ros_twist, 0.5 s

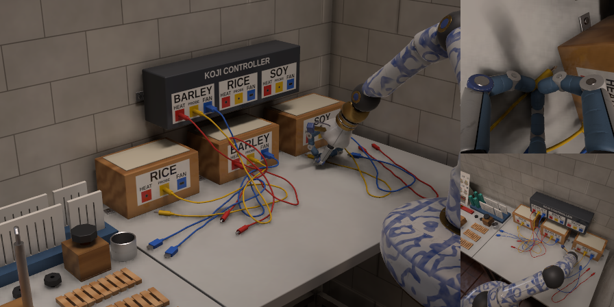R 676 -208 806, 56 9 -82, 54 -79 29, 5, tips 0 -12 131, 8 5 129, -9 6 131. Base. Camera -500 1107 1548, 70 -60 -38, -65 -76 -1

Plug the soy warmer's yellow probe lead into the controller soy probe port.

twist: {linear: {x: -0.001, y: -0.001, z: 0.017}, angular: {x: 0.00, y: 0.00, z: 0.00}}
gripper: {position: 0.000}
thumb: {thumb_x: 0.000, thumb_y: 0.006, thumb_z: -0.003}
index: {index_x: -0.004, index_y: -0.004, index_z: -0.002}
middle: {middle_x: 0.007, middle_y: -0.006, middle_z: -0.005}
cmd_vel: {linear: {x: 0.000, y: 0.000}, angular: {z: 0.000}}
